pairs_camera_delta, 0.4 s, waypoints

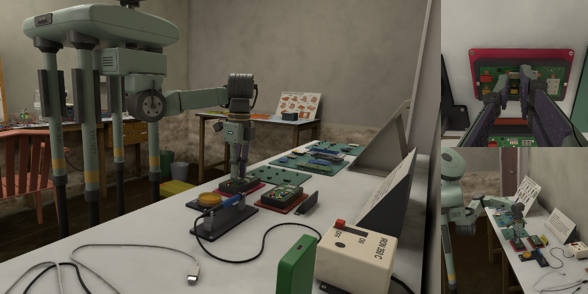R 47 73 833, -3 98 21, 59 -15 79, 13. Base. Camera 289, 3 -98 -21

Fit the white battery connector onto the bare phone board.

position x=+0 y=+7 z=+2 grip=-4 | base forward=+0 left=+0 turn_left=+0.0
